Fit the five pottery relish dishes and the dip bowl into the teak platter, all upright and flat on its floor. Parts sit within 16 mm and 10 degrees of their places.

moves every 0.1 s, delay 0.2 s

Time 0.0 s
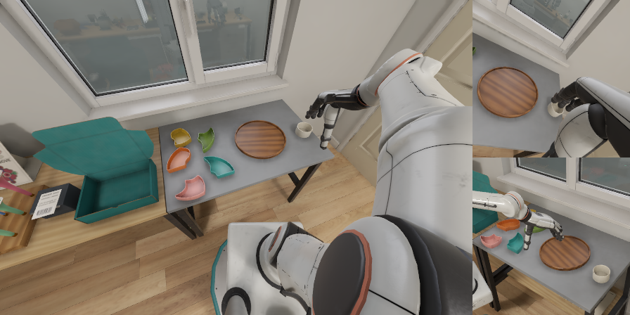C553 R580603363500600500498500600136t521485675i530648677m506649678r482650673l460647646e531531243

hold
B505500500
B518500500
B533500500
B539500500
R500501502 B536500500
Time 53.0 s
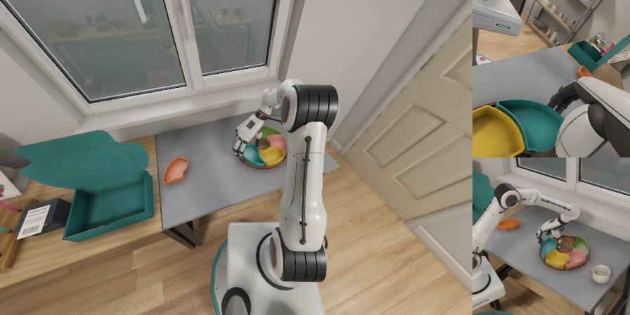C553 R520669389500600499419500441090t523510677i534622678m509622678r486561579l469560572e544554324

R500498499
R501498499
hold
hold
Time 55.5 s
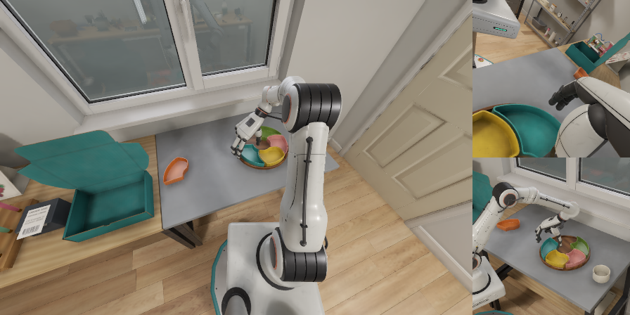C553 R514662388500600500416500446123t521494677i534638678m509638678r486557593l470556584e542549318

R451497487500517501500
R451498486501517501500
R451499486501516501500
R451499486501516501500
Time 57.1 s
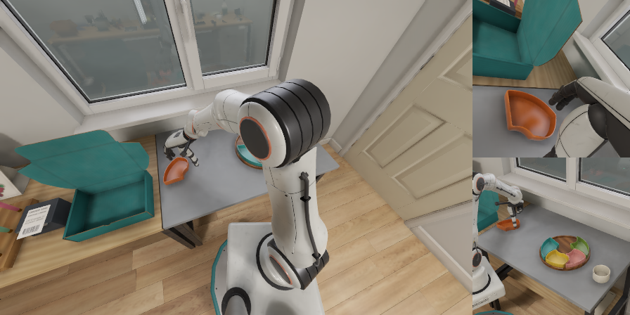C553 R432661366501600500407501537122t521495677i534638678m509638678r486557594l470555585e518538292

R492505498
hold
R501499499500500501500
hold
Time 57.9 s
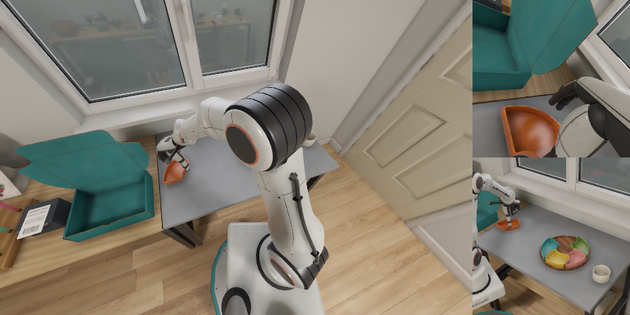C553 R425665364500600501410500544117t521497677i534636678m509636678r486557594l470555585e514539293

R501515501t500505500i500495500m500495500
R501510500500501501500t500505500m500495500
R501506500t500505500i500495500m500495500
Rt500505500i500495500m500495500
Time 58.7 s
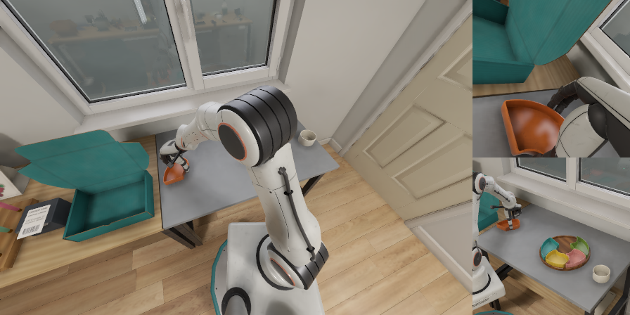C553 R425672365500600500411500545095t522508677i534624678m509624678r486557594l470555585e512542296

Rt500511500i499496500m500496499r500500499l500500499
R501499499t501525499i499492500m500491499r500500496l500500496
Rt502536497i499487500m500486498l501500496
Rt502533497i499486500m500485498r500500496l501501496
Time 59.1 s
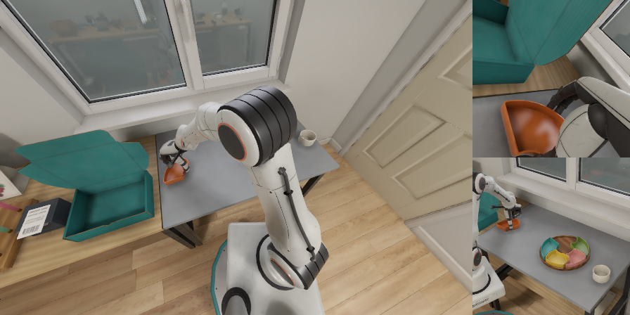C553 R425672365500600500411500545092t521509677i534622678m509622678r486557592l470555583e512542296

Rt502534496i499483499m500483497r500500496l501501496
Rt502533497r500500496
Rr500501496l500501497
Rr500501496l500501497
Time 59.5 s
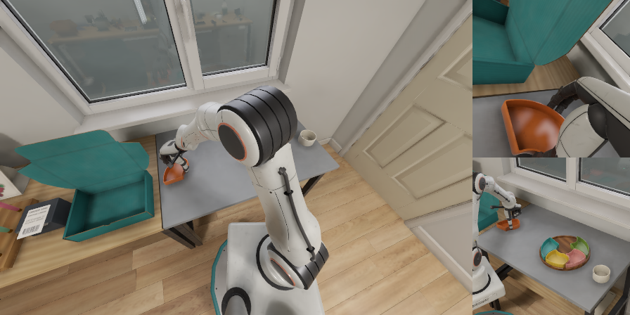C553 R425672365500600500411499545090t522510677i534622678m509622678r486557586l470557578e512542296

hold
Rr499501496l500501497
hold
hold
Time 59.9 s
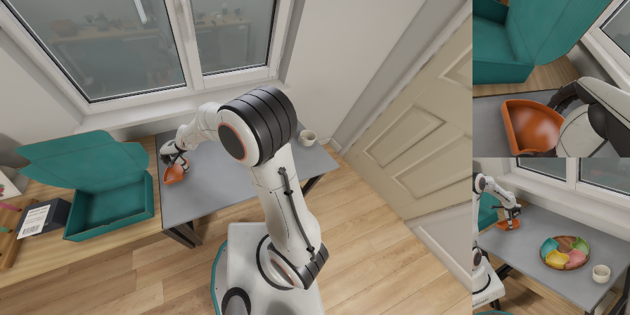C553 R425672365500600500411500545090t522510677i534622678m509622678r486558583l470558575e512542296

R501498500r500502498l500501498
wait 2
Rr499502499
hold
R501494499
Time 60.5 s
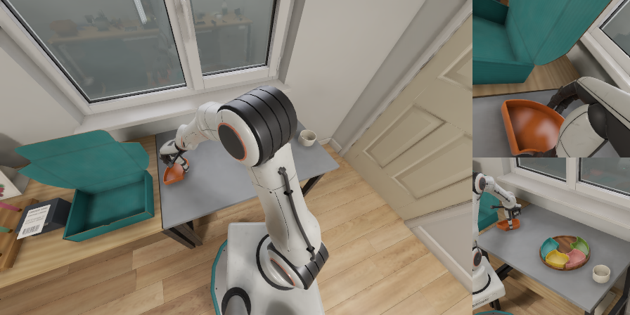C553 R425672365500600500411499545090t522510677i534622678m509622678r486560580l469559572e512542296

R501486499
R504475501
R510463504
R520460510500501500500
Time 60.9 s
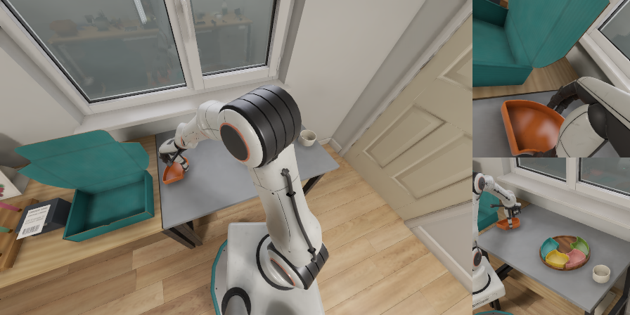C553 R426667366500600501411499545090t522510677i534621678m509622678r485561579l469559572e514540294

R533469518500503500500
R543483524499504499500
R547493527499504499500
R546498527499504500500
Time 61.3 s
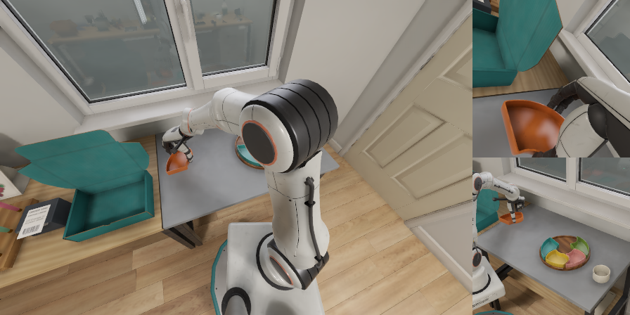C553 R439654373500600501413499549090t522510677i534621678m509622678r485561579l469559572e523535290

R547499527500505500500
R547498526500505499500
R547498525500504499500
R547498526500504499500
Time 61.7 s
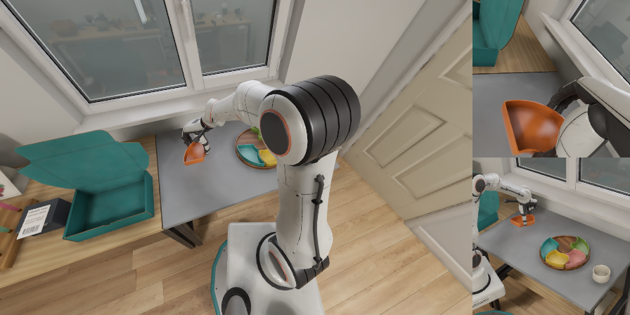C553 R459654385499600500416499555090t522510677i534621678m509622678r485561579l469559572e529535292

R546498526500504499500
R547498526500504499500
R547499526500504499500
R547499526501505499500
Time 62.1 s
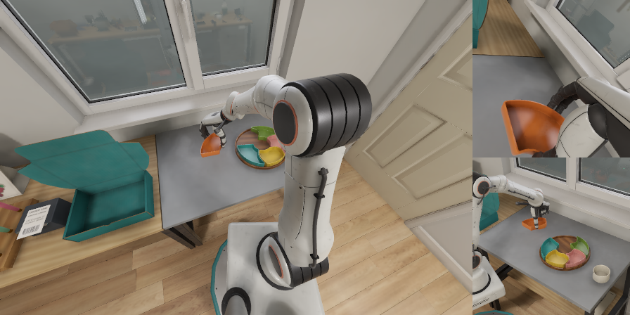C553 R479654397500600500420500559090t522510677i534621678m509622678r485561579l469559572e533536296

R546498525501505499500
R547498526500504499500
R547498526500504500500
R546500525500504499500
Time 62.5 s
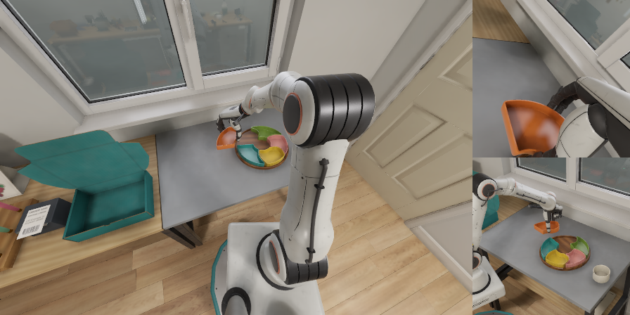C553 R499653409500600500424500565090t522510677i534621678m509622678r485561579l469559572e539538302

R544502524501504499500
R538505521501504499500
R526508514
R513507507500501500500
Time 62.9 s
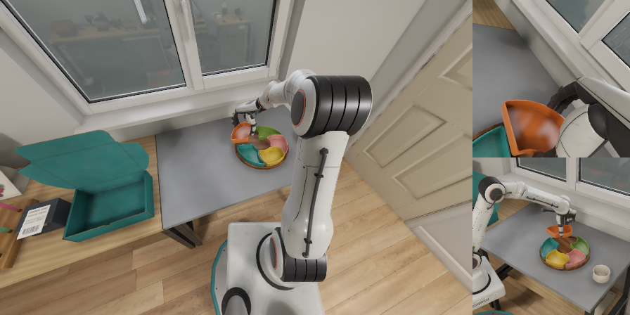C553 R520656421500600500428500569090t522510677i534621678m509622678r485561579l469559572e544542309

hold
R501499500
hold
hold
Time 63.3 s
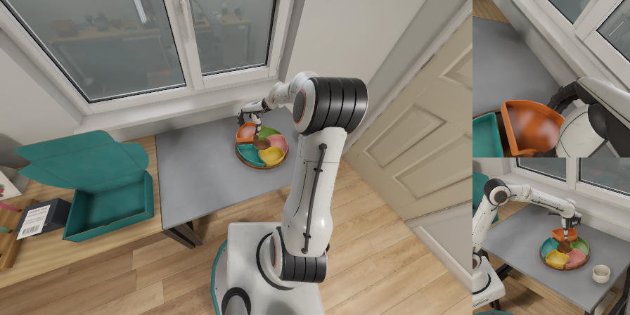C553 R522657422500600500428500570090t522510677i534621678m509622678r485561579l469559572e546544312

hold
hold
R499498498
hold
hold
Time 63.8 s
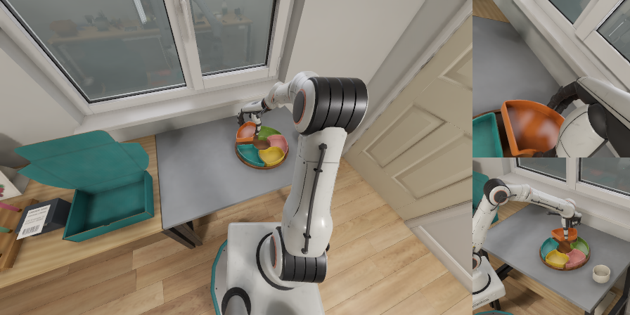C553 R522657422500600500428500570090t522510677i534621678m509622678r485561579l469559572e545544311

hold
R501500499
R502502498499501501500
R503503497499501502500
R503503497499500502500
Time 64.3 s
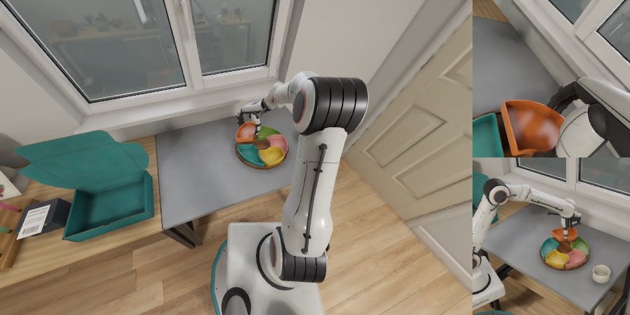C553 R522658422500600500428500570090t522510677i534621678m509622678r485561579l469559572e546544312

R502503498
R501503499
R500504499
R500504499
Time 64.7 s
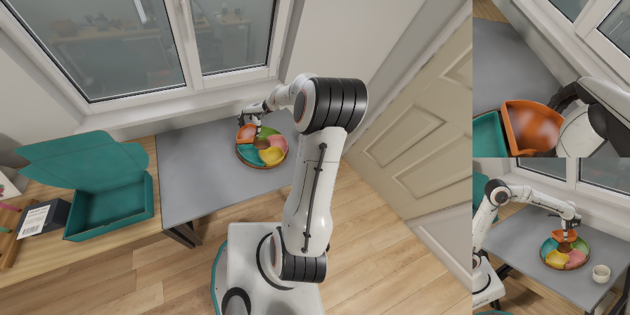C553 R522660421498600499429500570090t522510677i534621678m509622678r485561579l469559572e546545313

R501504500
R501504500
R500504499
R500503498
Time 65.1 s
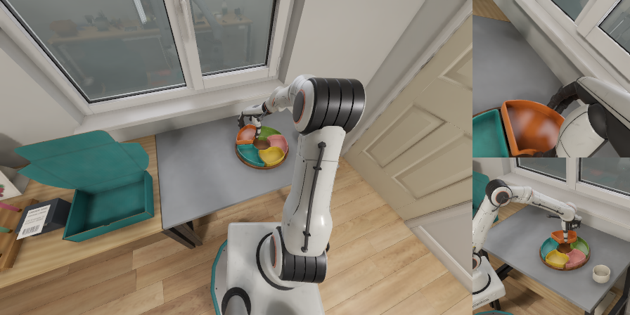C553 R522663422498600499429500570090t522510677i534621678m509622678r485561579l469559572e546546314

R500503499
R501504500
R501504499
R501504499
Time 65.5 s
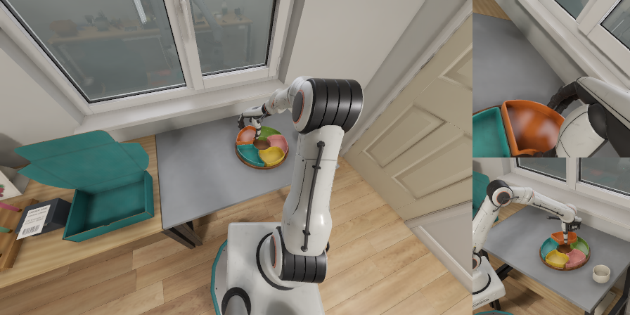C553 R522665422498600499429500570090t522510677i534621678m509622678r485561579l469559572e546546315

R500504499
R500504499
R500504499
R500504499t503534496m499483498
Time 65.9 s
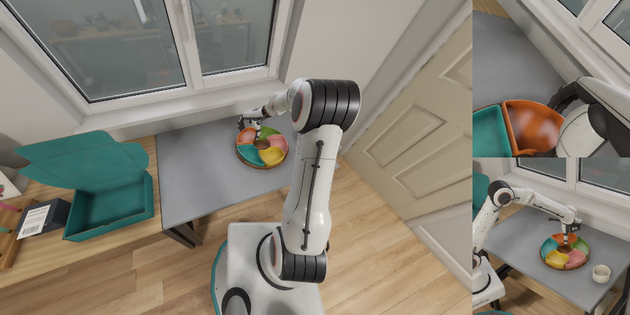C553 R522667422498600499429500570090t522510677i534621678m509622678r485561579l469559572e546547316

R500504499
R501504499
R500498499
hold
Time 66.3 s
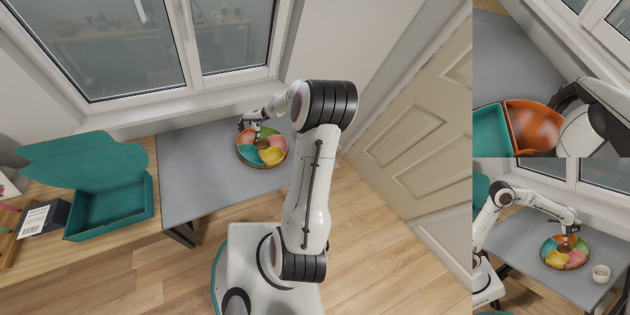C553 R522669422498600499429499570090t522510677i534622678m509622678r485561579l469559572e546548317

R500499499
hold
hold
Rt501533496
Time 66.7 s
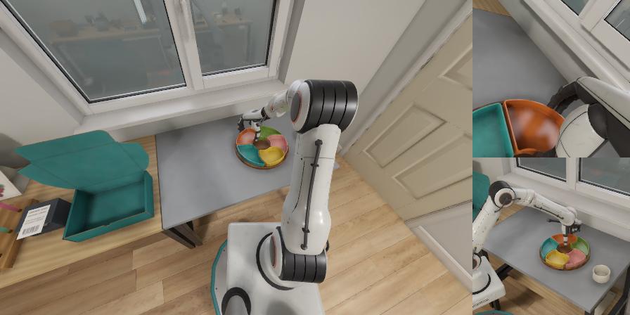C553 R522669422498600499429500570090t522510677i534622678m508622678r485561579l469559572e546548317

R501499499t500525498i499488499m499488498
Rt500509500i500496500m500496500
Rt500499500i500501500m500501500
Rt500499500i500501500m500501500
Rt500499500i500502500m500502500
Rt500499500i500502500m500502500
Rt500495500i500506500m500506500r500499502l500499502
Rt500489500i500510500m500510500
Rt499488500i500511500m500512500r500497509l500499506
Rt499492500r500498506l502496506
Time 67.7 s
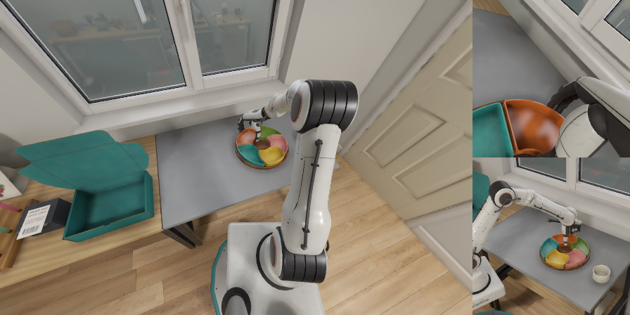C553 R522669422498600499429500570105t522503677i534630678m509629678r486560581l468558573e546548317

Rt499498500l501498508
Rm500501500r500498505l501499505
R500498499l500501504
R500491499r500499504
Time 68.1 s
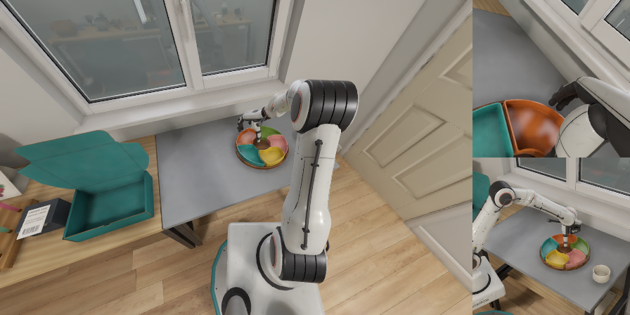C553 R522669422498600499429500570120t521495677i534637678m509637678r486557588l469556581e546548317

R503482499r500500503l501500502
R514475499r500501502
R527474498r500501502l501499501
R540481498
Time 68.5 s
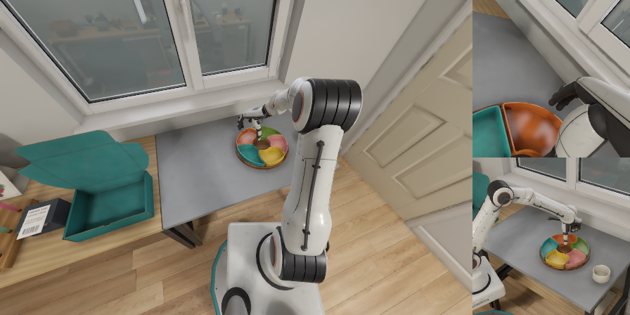C553 R525663422498600499429500570120t521496677i534637678m509637678r486556593l470556584e547546314

R547491497
R551498497
R552499498500500499500
R552500497
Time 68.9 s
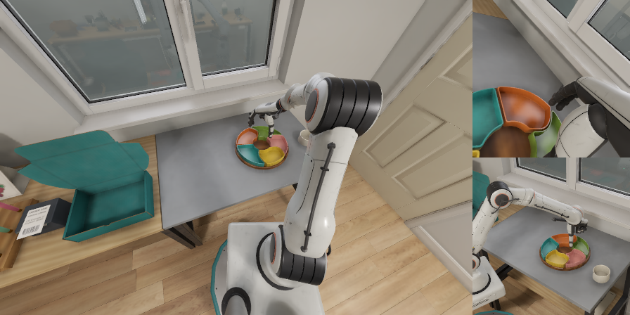C553 R547658421498600499429499570120t521496677i534637678m509637678r486557594l470555585e554545312

R551499497
R551499497
R549499498500500499500
R551499498
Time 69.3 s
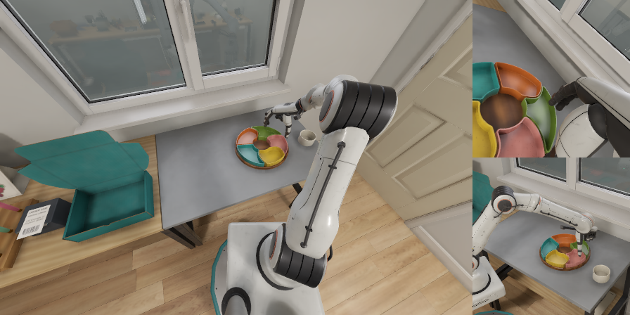C553 R569658420499600500429499570120t521496677i534637678m509637678r486557594l470555585e563548314

R550500497
R550500497500500499500
R550499497
R549499498
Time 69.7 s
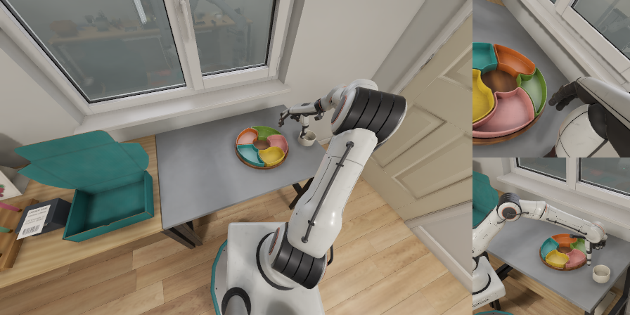C553 R589658420499600500428499570120t521496677i534637678m509637678r486557594l470555585e572554316

R546501498500500499500
R534502498
R521502498
R509500499
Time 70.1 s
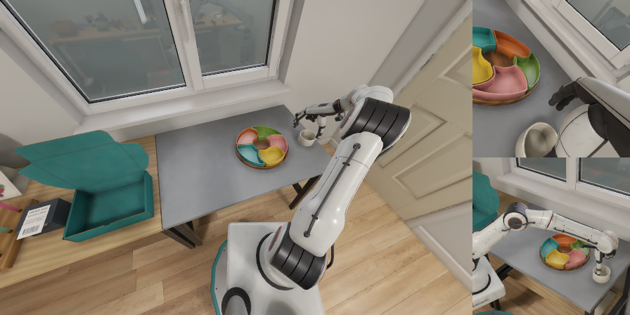C553 R608658419499600500428500570120t521496677i534637678m509637678r486557594l470555585e581561318

R502499499
hold
hold
hold
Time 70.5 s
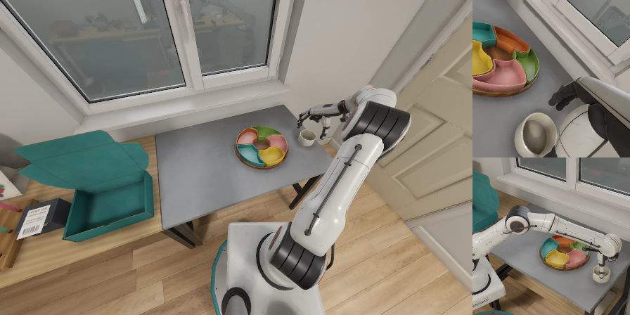C553 R611659419500600500428500570120t521496677i534637678m509637678r486557594l470555585e583562318

hold
R499499500
hold
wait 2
R499506498t500505500i500495500m500495500
